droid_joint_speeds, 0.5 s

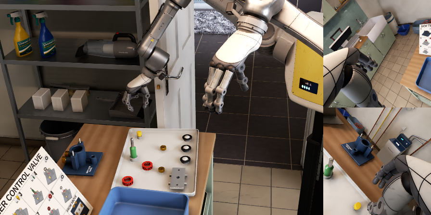R joints 47 118 -103 99 -132 5 -102, 304 -721 173, 0 1 -100, 82 -57 -1, 40, tips 14 22 134, 25 78 135, 6 79 135, -11 43 71. L joints 99 36 -50 98 70 -107 75, 654 6 625, 0 0 -100, -100 0 0, 104, tips 9 10 133, 25 -112 135, 7 -113 135, -11 -113 131. Torso joints 858. Base. Camera 1355 527 1096, -60 -63 -50, -70 71 -5

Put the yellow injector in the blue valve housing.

[0.43, -0.23, -0.55, 0.00, -1.05, 0.23, 1.20, 0.61, 0.000, 0.000, 0.000, 0.000, 0.000, 0.000, 0.000, 0.000, 0.000, 0.000, 0.000, 0.000, 0.04, -0.01, 0.01, -0.05, 0.02, -0.01, -0.03, 0.00, 0.000, 0.000, 0.000, 0.000, 0.000, 0.000, 0.000, 0.000, 0.000, 0.000, 0.000, 0.000, -0.021, 0.000, 0.000, 0.000]
